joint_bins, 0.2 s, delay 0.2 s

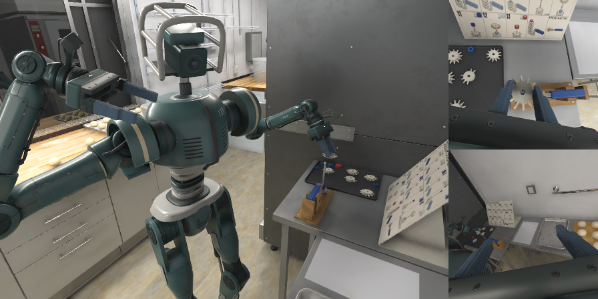R joints 43 78 42 134 -52 87 31, 230 -243 553, 67 64 -37, 67 -74 -8, 110. L joints -41 42 67 128 -106 86 -10, 286 506 206, 57 -1 -82, -3 -100 0, 34. Torso joints 488. Base. Camera 721 -463 677, -68 60 -41, 68 73 -5

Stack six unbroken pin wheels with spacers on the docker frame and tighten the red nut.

128 128 128 128 128 128 128 255 127 125 125 130 125 126 127 2 128 128 128 128
